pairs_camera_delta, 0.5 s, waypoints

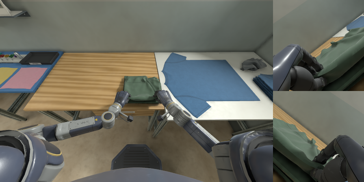R 132 39 682, -26 2 97, -28 -96 -5, 3, tips 14 33 125, 22 51 126, 7 52 127, -13 48 122, -28 49 109. L -54 42 680, 23 1 97, -23 97 4, 3, tips 15 -33 125, 22 -52 126, 2 -50 127, -13 -48 122, -28 -49 110. Base. Head 0 54. Camera 767, 0 -58 -81

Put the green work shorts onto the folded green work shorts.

R: position x=+0 y=+0 z=-1 rotation rx=+0.0 ry=+0.0 rz=+0.0 grip=+34 thumb thumb_x=+1 thumb_y=-15 thumb_z=-1 index index_x=-1 index_y=+24 index_z=-1 middle middle_x=-3 middle_y=+20 middle_z=-2 ring ring_x=+1 ring_y=+22 ring_z=-1 little little_x=+1 little_y=+24 little_z=+0 | L: position x=+0 y=+0 z=+0 grip=+34 thumb thumb_x=-1 thumb_y=+14 thumb_z=-1 index index_x=-1 index_y=-23 index_z=+0 middle middle_x=+3 middle_y=-22 middle_z=-1 ring ring_x=+0 ring_y=-20 ring_z=+0 little little_x=-1 little_y=-23 little_z=+0 | base forward=+0 left=+0 turn_left=+0.0
